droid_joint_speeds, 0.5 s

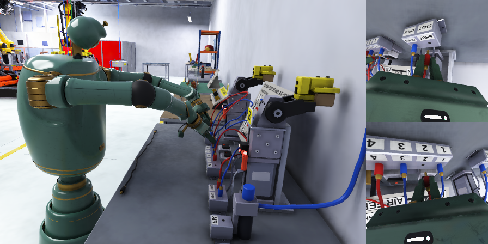R joints 100 1 -115 70 69 -47 82, 648 74 102, 63 30 -71, -42 91 1, 14. L joints 90 59 -97 73 126 -42 -26, 650 368 103, 57 -41 -71, 59 81 0, 14. Torso joints 323. Base. Camera 559 -1049 494, -4 96 -27, 100 5 3

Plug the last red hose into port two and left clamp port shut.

[-0.02, -0.01, 0.00, -0.03, -0.02, 0.01, -0.01, 1.00, -0.03, -0.01, 0.01, -0.02, 0.01, 0.01, -0.03, 1.00, 0.000, 0.000, 0.000, 0.000]
